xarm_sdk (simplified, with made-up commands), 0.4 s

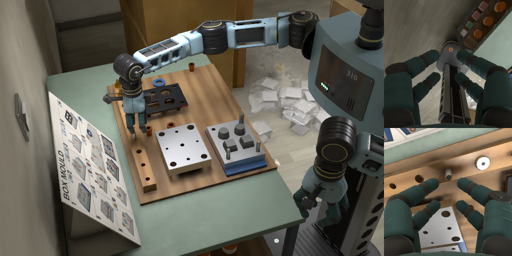R 610 -329 105, 0 0 -100, -43 -90 0, 23, tips 18 -19 131, 19 20 131, -19 20 131, -19 -19 131. L 422 279 247, -1 0 -100, 39 -92 0, 22, tips 19 19 131, 19 -19 131, -19 -19 131, -19 18 131. Base. Camera 905 668 1037, -32 -66 -68, -88 47 -4
right.set_servo_cartesian([610.3, -328.8, 104.8, -179.9, 0.2, -25.2])
right.set_gripper_position(173)
right.move_thumb(18.5, -19.3, 131.3)
right.move_index(18.6, 19.7, 131.3)
right.move_middle(-18.6, 19.6, 131.2)
right.move_ring(-18.6, -19.4, 131.3)
left.set_servo_cartesian([421.7, 279.1, 246.9, -179.8, 0.4, 22.8])
left.set_gripper_position(166)
left.move_thumb(18.6, 19.0, 131.1)
left.move_index(18.6, -19.0, 131.3)
left.move_middle(-18.6, -19.0, 131.3)
left.move_ring(-18.6, 18.3, 131.2)
base.move(0.0, 0.0, 0.0)

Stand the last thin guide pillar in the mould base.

right.set_servo_cartesian([609.0, -330.1, 70.5, -179.9, 0.3, -25.3])
right.set_gripper_position(175)
right.move_thumb(18.5, -19.2, 131.3)
right.move_index(18.6, 20.1, 131.4)
right.move_middle(-18.6, 19.9, 131.3)
right.move_ring(-18.6, -19.7, 131.4)
left.set_servo_cartesian([421.9, 279.1, 246.8, -179.8, 0.4, 22.8])
left.set_gripper_position(169)
left.move_thumb(18.6, 19.4, 131.5)
left.move_index(18.6, -19.3, 131.4)
left.move_middle(-18.6, -19.3, 131.4)
left.move_ring(-18.6, 18.7, 131.3)
base.move(-0.2, 0.1, 0.0)
